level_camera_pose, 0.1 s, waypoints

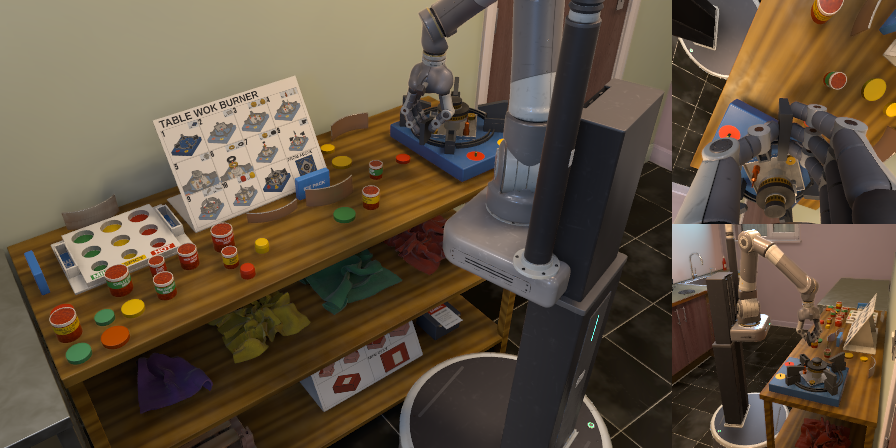R 213 841 1555, -5 100 1, -89 -5 46, 9, tips 0 -17 175, 30 15 178, 0 15 178, -30 15 178. Base. Camera 1010, -2 60 80, 100 4 0
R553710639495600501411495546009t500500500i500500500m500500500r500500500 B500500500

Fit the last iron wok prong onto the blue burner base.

R571710652494600501403494523000t500513495i500493497m500493497r500493497
